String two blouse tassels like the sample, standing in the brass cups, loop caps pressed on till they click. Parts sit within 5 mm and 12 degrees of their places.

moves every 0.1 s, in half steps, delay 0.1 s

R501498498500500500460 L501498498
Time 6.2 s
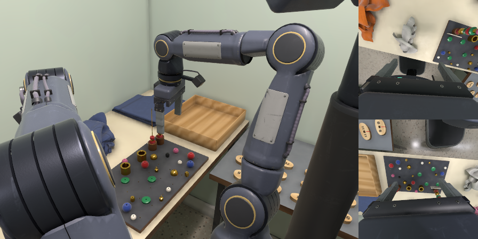C531 R497614433500600500460500408110e559543387 L443617370500600500540500592110e474548299

R501500498500502500460 L501498496501502503500
R501502503501508498460 L501500496501506503500
R503508509499516496460 L502500494502514507500
R503512518497526495460 L500502494505522510500
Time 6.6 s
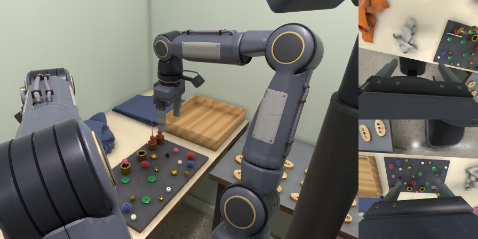C531 R497615435502600500455500411074e558543388 L443617370498600501545500590110e475548298

R504516522495534494462 L500500494509528513500
R504518522494538494500 L499500491510530514500
R503520524494538492500 L499502491510532514500
R502520526494538492500 L499502491512532514500
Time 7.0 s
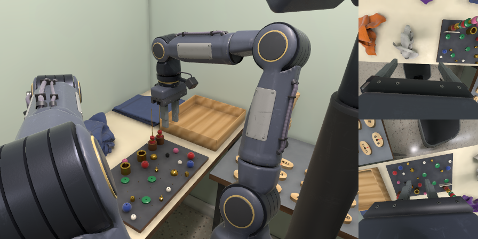C531 R498618439505600495436499424036e554544391 L443618369490599508561500580110e476546293

R502520526494538494500 L498500493512532514500
R502518526495538494500 L499500491513532512500
R502518528495538494500 L498502493514532510500
R502520528493538496500 L498502493515532511500
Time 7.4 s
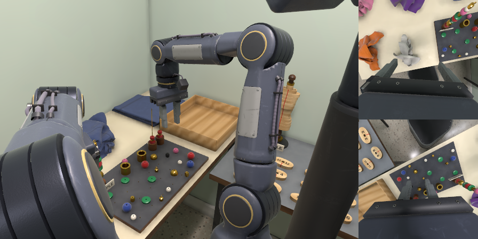C531 R498623446508599488415500447036e546546398 L442618368484596521579500561110e477543283

R504520528492540498500 L498500493515532511500
R504520528492538498500 L499500491516532509500
R504518528492538498500 L498502493517532507500
R502520528492538498500 L498502493517532507500
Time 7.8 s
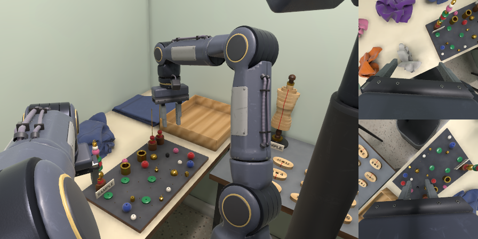C531 R498627452506598481405500470036e541548403 L442619367483592535590500543110e477543277

R503520530492538498500 L498502493517532505500
R503520530492538500500 L498502493518532503500
R503520532492538500500 L497502495518532503500
R503518532492538500500 L499502496518532503500
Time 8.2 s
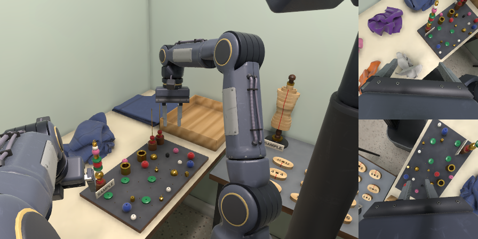C531 R499633460500596472400500502036e535553410 L441620366491586551598500517110e474544268

R503520532493538502500 L498500493518532503500
R504520535493538502500 L498500493516532501500
R503522537493538502500 L497500495515528500500
R501522536492538504500 L499502496513522500500
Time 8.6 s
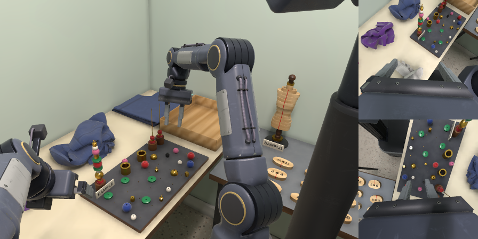C531 R499637467492595469403501526036e533557415 L440620365501580560600500497110e471545263

R503524539492540504500 L499500496511516499500
R500524540492538504500 L501500496506510500500
R497524543494538505500 L501500496503506499500
R498526546494538505500
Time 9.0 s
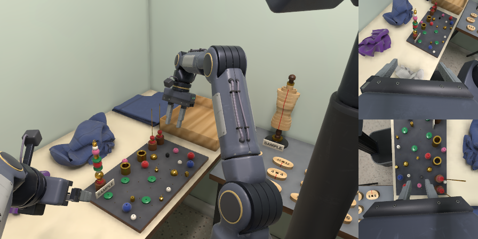C531 R499642475480592467415501552036e532563422 L440620365508576565599500487110e467547261

R498530547494538506500
R495532551494538506500 L501498498
R492534554496538507500
R489536557496538507500
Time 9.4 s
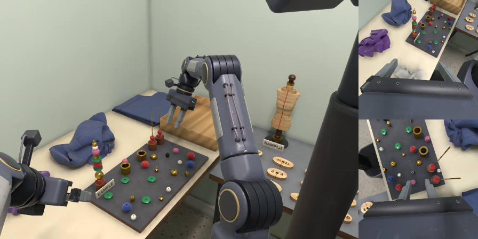C531 R498650488466589471436501576036e531574432 L440620365509576565599500486110e467548261

R488534553496534507500
R487532548496528505500
R489524536499520504500
R492516525501514504500
